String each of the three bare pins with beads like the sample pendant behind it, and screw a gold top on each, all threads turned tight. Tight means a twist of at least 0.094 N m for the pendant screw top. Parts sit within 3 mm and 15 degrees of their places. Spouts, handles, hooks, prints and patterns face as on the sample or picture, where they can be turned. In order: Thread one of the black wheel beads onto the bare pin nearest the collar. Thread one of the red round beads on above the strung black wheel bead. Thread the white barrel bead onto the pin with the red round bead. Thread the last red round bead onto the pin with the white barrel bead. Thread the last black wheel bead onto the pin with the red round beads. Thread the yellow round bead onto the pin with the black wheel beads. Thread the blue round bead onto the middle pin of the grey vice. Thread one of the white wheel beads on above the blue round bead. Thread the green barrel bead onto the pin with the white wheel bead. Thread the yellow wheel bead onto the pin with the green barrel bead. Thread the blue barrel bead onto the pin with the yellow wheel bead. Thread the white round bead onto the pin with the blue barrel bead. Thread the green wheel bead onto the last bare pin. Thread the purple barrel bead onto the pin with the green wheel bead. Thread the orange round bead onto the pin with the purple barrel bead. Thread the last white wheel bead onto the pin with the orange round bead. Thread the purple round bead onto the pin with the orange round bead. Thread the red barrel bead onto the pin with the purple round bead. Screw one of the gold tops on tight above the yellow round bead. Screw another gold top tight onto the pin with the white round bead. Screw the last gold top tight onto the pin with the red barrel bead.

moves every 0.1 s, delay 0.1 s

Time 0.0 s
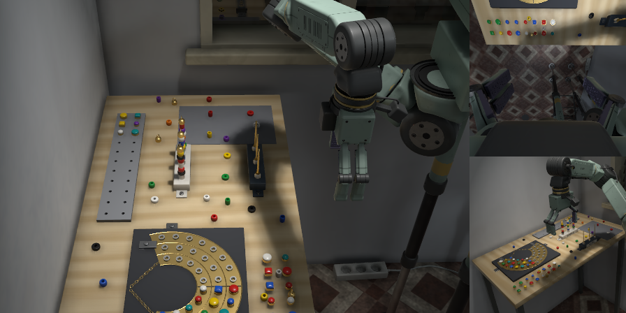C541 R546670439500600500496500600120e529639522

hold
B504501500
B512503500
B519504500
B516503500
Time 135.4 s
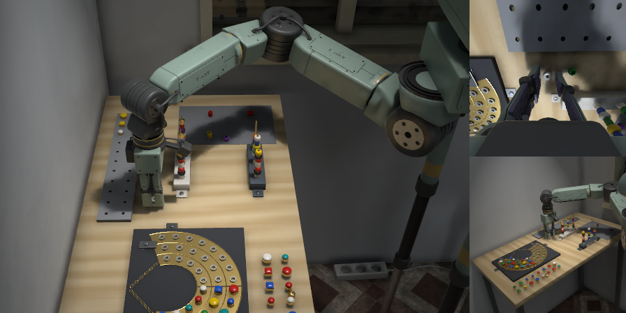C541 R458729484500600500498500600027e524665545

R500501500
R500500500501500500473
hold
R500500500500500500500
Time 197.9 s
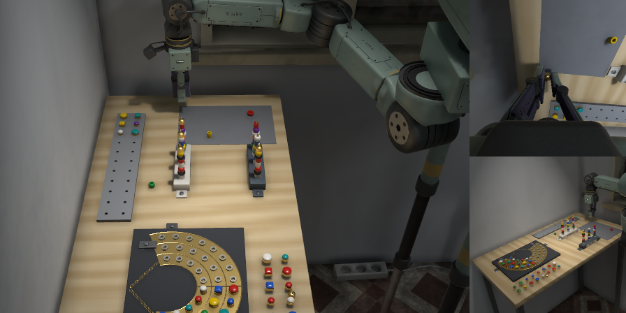C541 R467720566500600500517500401011e556671573

R514487481499480500500
R515487481499480499500
R515488482500480499500
R515488482500480499500e510491502
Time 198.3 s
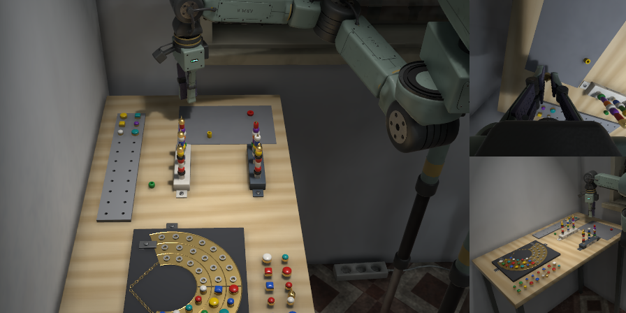C541 R474714558500600500544500410011e561669575

R515488482499480500500e511485501
R515488482499479500500e510486501
R515489482500480500500
R515489481500480499500
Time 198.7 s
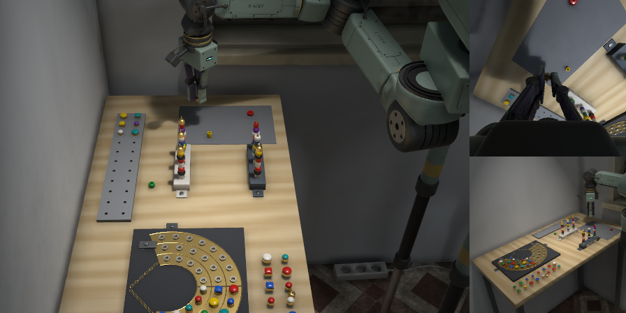C541 R480710551500600500568500427011e565664576

R516490481500480499500
R516491482499480500500
R517492481499480500500e510488500
R516492481500480499500e510483498
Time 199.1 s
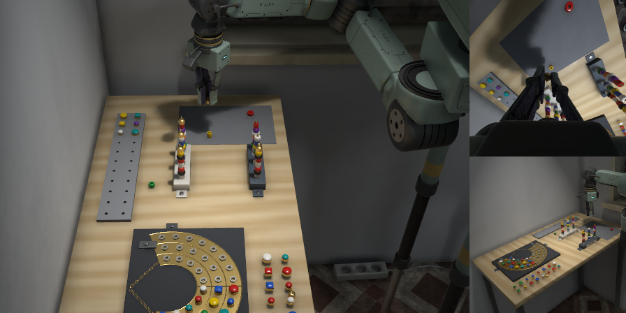C541 R486706543500600500586500450011e568663577

R516492480500480499500e508488499
R517493480499479500500
R517494481499480500500
R517494480500480500500
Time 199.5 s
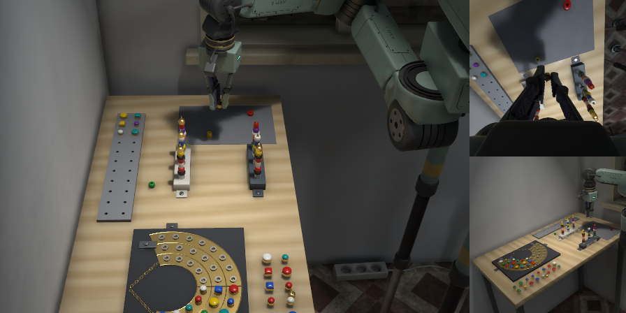C541 R493703535500600500597500477011e572659576

R516495480500480499500
R516496480500480499500
R517496480500480499500e502498500
R517496480500480500500e507488498
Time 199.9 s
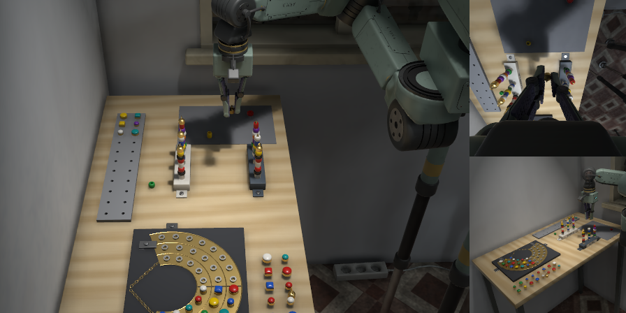C541 R500701527500600500600500506011e573659577

R517497480499480500500e507488498
R517497480499480500500
R516498481499480499500
R517499480500480499500
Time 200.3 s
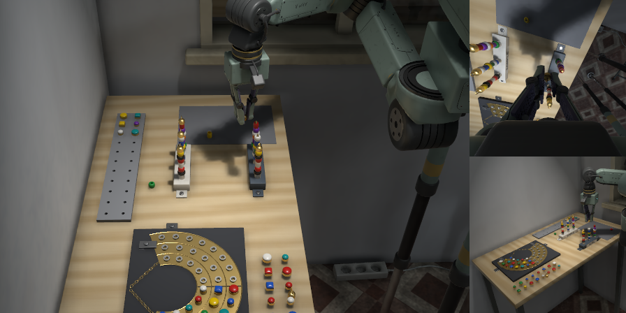C541 R507699519500600500594500534011e575656576

R515500481500482500500
R513501483500485500500
R509502489500490500500
R505502495
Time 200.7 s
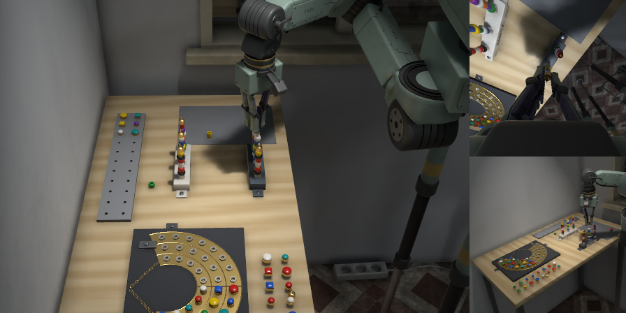C541 R513699511500600500583500556011e573658577

hold
hold
hold
R500504500499496499500
R500508500499493499500
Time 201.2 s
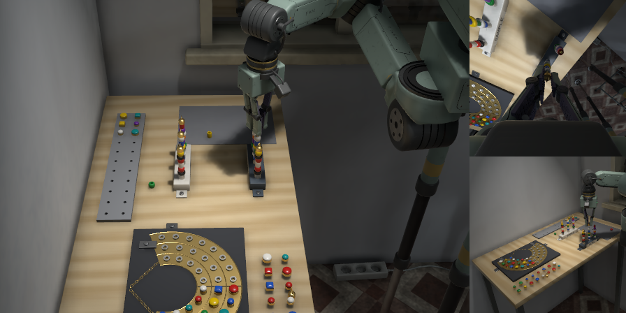C541 R514700511500600500582500557011e573658577

R500508500500494500500
R500506500
R500503500
R500503500
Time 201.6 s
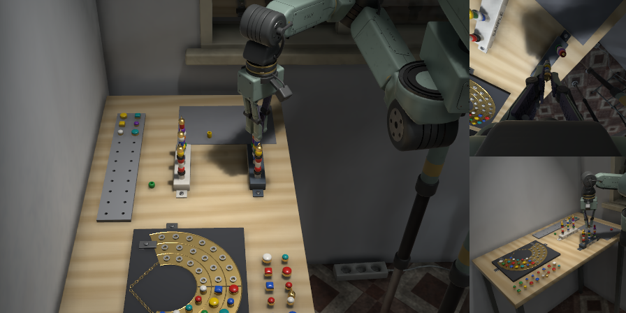C541 R514703511500600500578500563011e572661577

R500502500
R500502500500503500500
R500501500500517500500
R500501500500534500500
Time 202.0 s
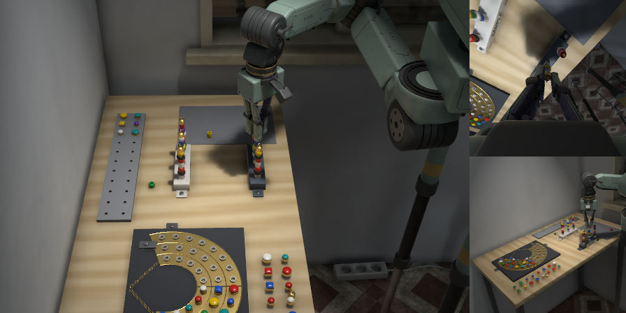C541 R514703511500600500579500562011e572661577

R500501500500548500500
R500501500500556500500
R500501500500557500500e508483495
R500500500500558500500e504490496
